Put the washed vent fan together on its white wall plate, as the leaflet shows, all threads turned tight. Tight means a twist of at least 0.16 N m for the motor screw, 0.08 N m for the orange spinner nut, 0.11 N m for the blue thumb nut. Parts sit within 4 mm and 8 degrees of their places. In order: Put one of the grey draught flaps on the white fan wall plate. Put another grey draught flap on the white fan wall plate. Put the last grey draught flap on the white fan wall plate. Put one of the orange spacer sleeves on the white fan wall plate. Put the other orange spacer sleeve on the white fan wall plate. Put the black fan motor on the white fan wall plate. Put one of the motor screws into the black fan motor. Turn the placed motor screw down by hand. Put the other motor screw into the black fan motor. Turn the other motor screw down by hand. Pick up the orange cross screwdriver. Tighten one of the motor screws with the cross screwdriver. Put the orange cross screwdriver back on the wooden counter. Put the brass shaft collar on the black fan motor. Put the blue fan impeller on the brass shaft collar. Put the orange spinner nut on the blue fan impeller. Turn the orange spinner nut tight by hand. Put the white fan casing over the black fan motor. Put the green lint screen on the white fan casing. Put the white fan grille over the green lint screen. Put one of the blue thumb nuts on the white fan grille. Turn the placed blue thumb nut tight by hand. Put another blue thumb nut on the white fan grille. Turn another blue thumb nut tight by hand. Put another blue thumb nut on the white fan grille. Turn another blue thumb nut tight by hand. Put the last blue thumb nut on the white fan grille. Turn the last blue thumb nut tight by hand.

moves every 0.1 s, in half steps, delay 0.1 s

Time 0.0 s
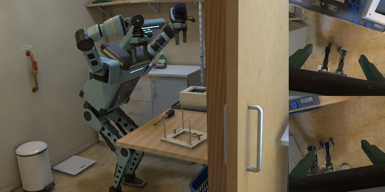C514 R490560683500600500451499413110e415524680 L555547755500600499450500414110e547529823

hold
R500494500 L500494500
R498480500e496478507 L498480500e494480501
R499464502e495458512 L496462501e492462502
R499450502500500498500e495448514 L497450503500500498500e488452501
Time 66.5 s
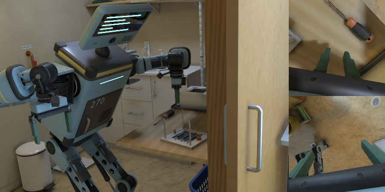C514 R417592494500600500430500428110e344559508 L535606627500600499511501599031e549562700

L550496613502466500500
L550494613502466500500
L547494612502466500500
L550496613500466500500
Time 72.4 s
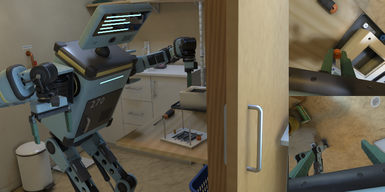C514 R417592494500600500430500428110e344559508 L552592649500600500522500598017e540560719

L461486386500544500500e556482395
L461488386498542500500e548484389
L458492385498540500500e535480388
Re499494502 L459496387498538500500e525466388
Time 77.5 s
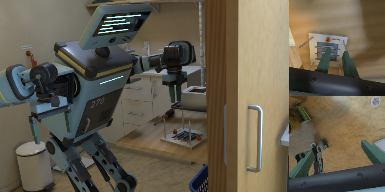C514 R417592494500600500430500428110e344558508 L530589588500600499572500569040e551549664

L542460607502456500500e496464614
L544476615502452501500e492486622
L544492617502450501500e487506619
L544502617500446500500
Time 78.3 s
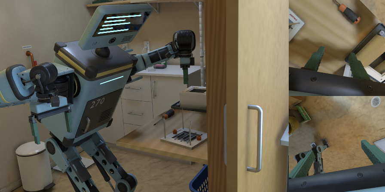C514 R417592494500600500430500428110e344558508 L547583633500600499510501599058e545550708

L544522615502436501500
L544522615500434500500
L541522613500436500500
L541522613502434500500
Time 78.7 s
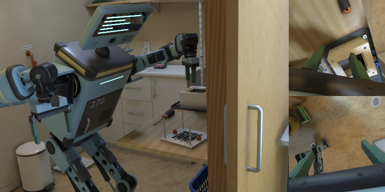C514 R417592494500600500430500428110e344558508 L557588658500600499464501593058e533558728

L544522615502434500500
L544520615502436500500
L544520615502436500500
L543520613502438500500
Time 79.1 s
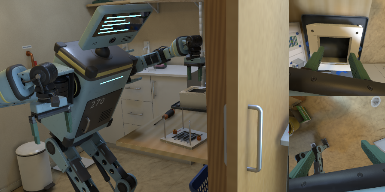C514 R417592494500600500430500428110e344558508 L566592683500600499424500565058e521563740

L543522613502438500500
Re500498500 L544522615502440500500e471514518
L544522615501442498500
L546522614501444498500
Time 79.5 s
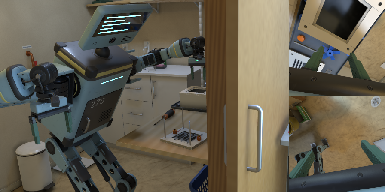C514 R417592494500600500430500428110e344558508 L576598710499600500402499519058e512567747

L546524614502448500500
L545524610502452500500
L545526610502456500500
L545528610501460498500
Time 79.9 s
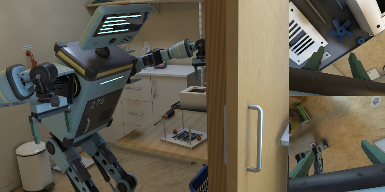C514 R417592494500600500430500428110e344558508 L585603735499600499402499480058e512566746

L542530607501464498500
L539532595501470498500
L533534574502482500500
L524534552504492499500
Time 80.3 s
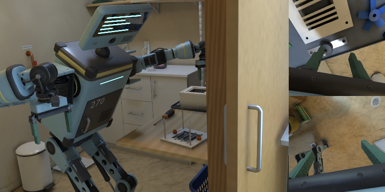C514 R417592494500600500430500428110e344558508 L594610757500600499410499456058e520565741

L515520525
hold
L503500497
hold
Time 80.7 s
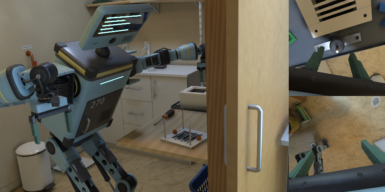C514 R417592494500600500430500428110e344558508 L596613762500600500411500454058e522565739

hold
hold
L502500500
L504500499
hold
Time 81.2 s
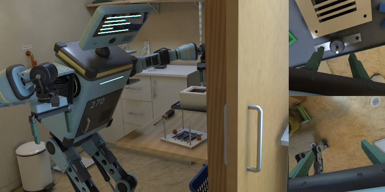C514 R417592494500600500430500428110e344558508 L596613762500600500411500455058e523565739

hold
hold
L498516500
L498534500
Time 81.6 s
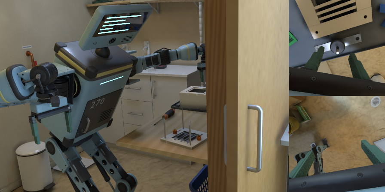C514 R417592494500600500430500428110e344558508 L596613762500600500411500455058e523565739

L498544500
L498544500
L498542500
L498532500
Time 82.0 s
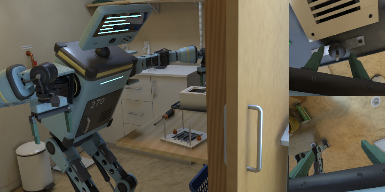C514 R417592494500600500430500428110e344558508 L596623762500600500411500455058e522566740

L500518498
L500506500
hold
L500500500498500500460
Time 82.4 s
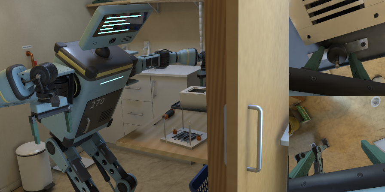C514 R417592494500600500430500428110e344558508 L596626762500600500411500455058e522567740

L500500500498500500460
L500500500500500500460
L500500500502500500460
L500500500500500500490
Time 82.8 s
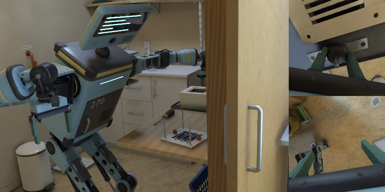C514 R417592494500600500430500428110e344558508 L596626762500600500411500455043e522567739

L500500500500500500490
L500500500500500500490
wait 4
L500490500
L500476498
L494446485
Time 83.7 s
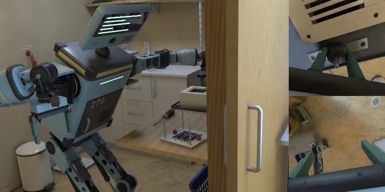C514 R417592494500600500430500428110e344558508 L596625762500600500411499455043e522566740

L487418466
L474416440
L465428418
L457444404
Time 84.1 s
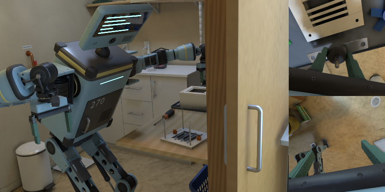C514 R417592494500600500430500428110e344558508 L592610752500600500411500455043e514565745

L454458394498502500500e468504521
L450468387498510500500e477508514
L450474387499516502500e485506508
L448480385499522502500e495502503
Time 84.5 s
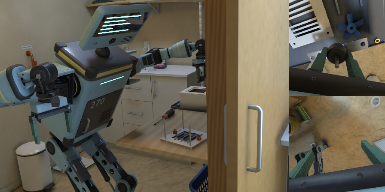C514 R417592494500600500430500428110e344558508 L583602733501600500410501457043e509565748

L449486383499526502500e500502500
L449490381498528500500
L449490383498528500500
L449492381499532502500
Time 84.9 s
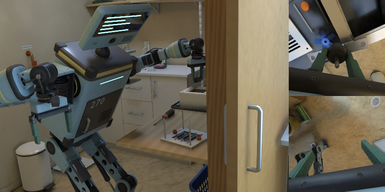C514 R417592494500600500430500428110e344558508 L572598709501600500404501474043e509566748

L449492383499534502500
L447494381499536502500
L447494383499538502500
L449492383499538502500
